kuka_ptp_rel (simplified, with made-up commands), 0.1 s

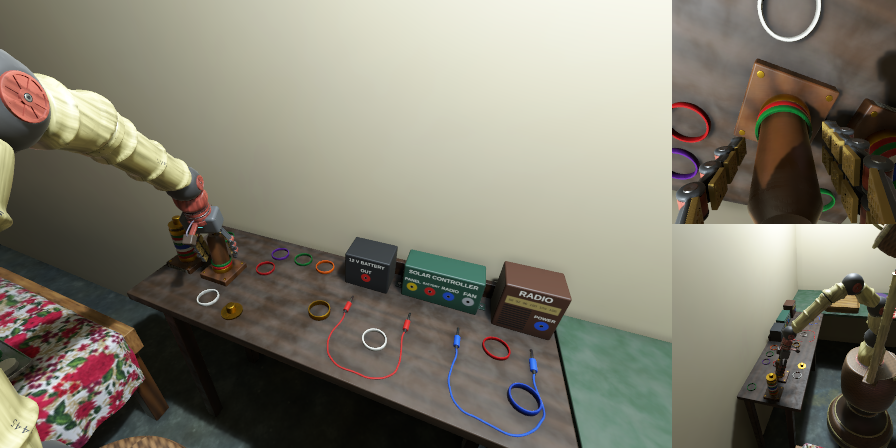R joints -46 8 30 93 -1 31 3, 468 451 78, 21 21 -95, -70 72 0, 76. Torso joints 62. Camera 197 -313 630, 60 60 -53, 70 -71 -1

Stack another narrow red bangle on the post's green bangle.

PTP_REL {A1 0.02, A2 -1.14, A3 -1.08, A4 -0.20, A5 -0.17, A6 2.21, A7 0.32}
